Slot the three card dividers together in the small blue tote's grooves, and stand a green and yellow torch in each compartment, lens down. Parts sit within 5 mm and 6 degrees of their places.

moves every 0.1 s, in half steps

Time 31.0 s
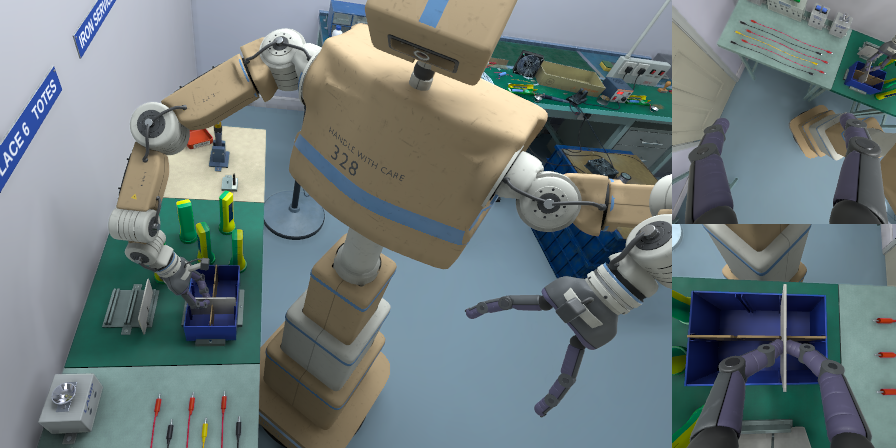C547 R455741390548587500507496400000t500494644i500506645e432638428 L581625312454587481452493587126t500575646i500426647e665573345

R503538503500500500500
R503532503
R503524503500500500500
R503516503
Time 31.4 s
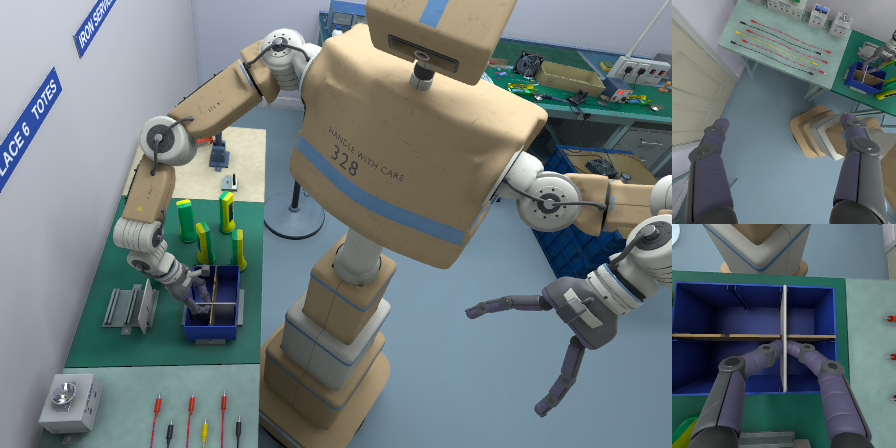C547 R455747390549587500507496400000t500494644i500506645e436643424 L581625312454587481452493587126t500575646i500426647e665573345

R500510503
hold
hold
hold
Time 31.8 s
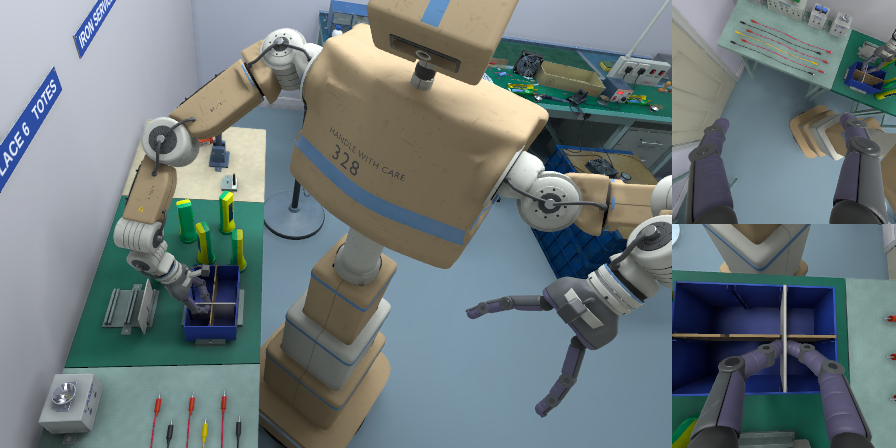C547 R455747390549587500507496400000t500494644i500506645e437643424 L581625312454587481452493587126t500575646i500426647e665573345

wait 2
R501504502t500512494i500481490
R501500502t500500501i500499500
Rt500498500i500502500
Rt500496500i500504500
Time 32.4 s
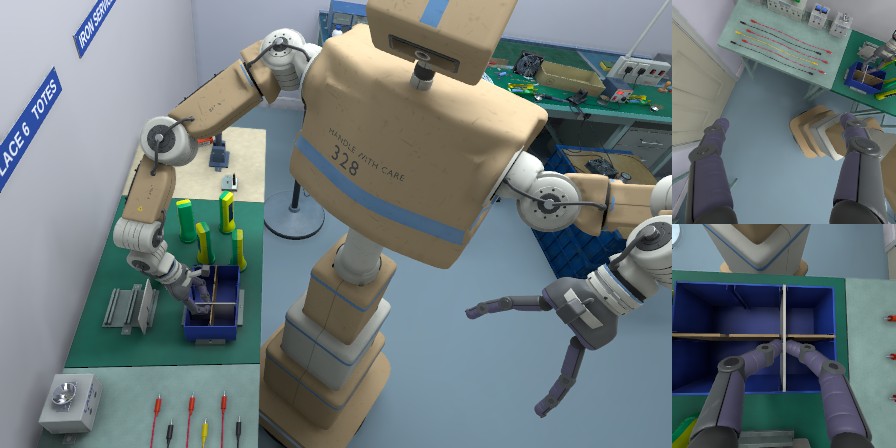C547 R455747390549587500507496400000t500492645i500508646e436643424 L581625312454587481452493587126t500575646i500426647e665573345

R503500503t500494500i500506500
Rt500493501i500508501
Rt500495501i500505501
R500494503i500503501
